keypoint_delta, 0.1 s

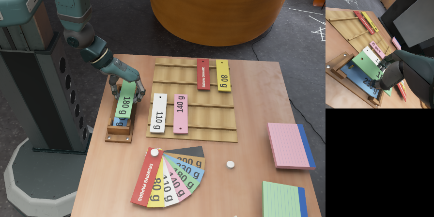R -103 675 622, -4 99 -15, 100 3 -7, 39, tips 15 19 124, 21 72 125, 4 73 126. Base. Camera 1583, 1 76 65, 100 -1 0

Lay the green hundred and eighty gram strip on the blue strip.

R485510503515500494486500497t501517496i500489497m500493498 B500500500
